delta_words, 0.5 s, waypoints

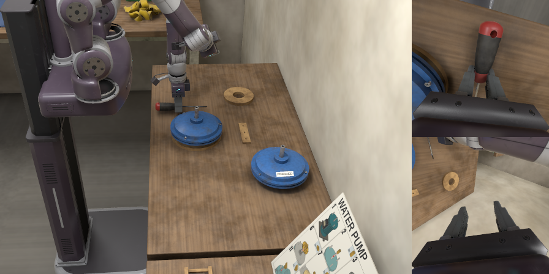R 34 731 1460, 23 50 84, -37 -75 55, 56. L -86 1058 1564, 2 100 0, -11 1 99, 26. Base. Camera 1080, 1 61 79, 100 -2 0

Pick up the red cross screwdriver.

R right 6 down 16 away 26 tipaway 0 L right 50 up 40 tipnear 5 ccw 13 tipright 5 close 26 B500500500
